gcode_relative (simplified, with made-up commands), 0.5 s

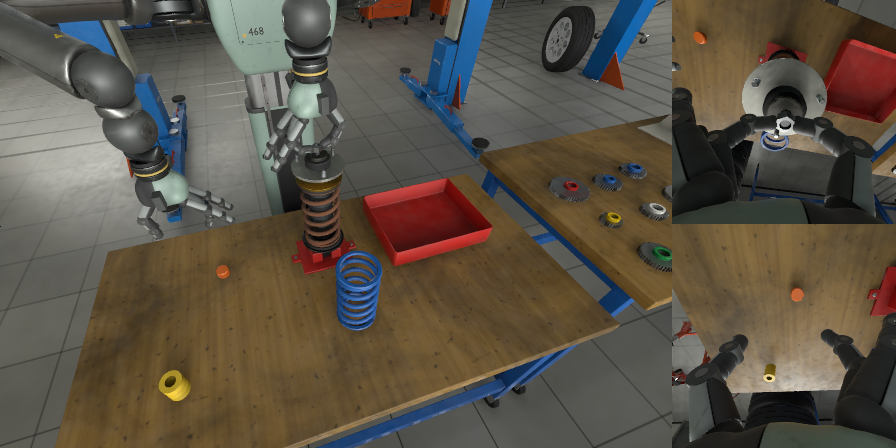R 442 -312 205, -1 -1 -100, -1 100 -1, 86, tips 0 -53 145, 23 103 129, 0 51 147, -23 103 129. L 446 -2 336, 0 1 -100, -18 98 1, 14, tips 0 18 128, 23 -98 132, 0 -14 130, -23 -97 134. Base. Camera 990 -126 686, -67 20 -72, 30 95 -2

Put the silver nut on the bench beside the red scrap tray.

T1 G91 G1 X0.0 Y0.0 Z0.0 A0.0 B0.0 C0.0 S87.6
T2 G91 G1 X0.1 Y0.0 Z2.6 A0.2 B-0.1 C26.0 S0.2
T2 M100 (thumb) 0.0 -1.3 0.0
T2 M100 (index) 0.0 10.0 6.4
T2 M100 (middle) 0.0 1.3 0.0
T2 M100 (ring) 0.0 5.4 4.4
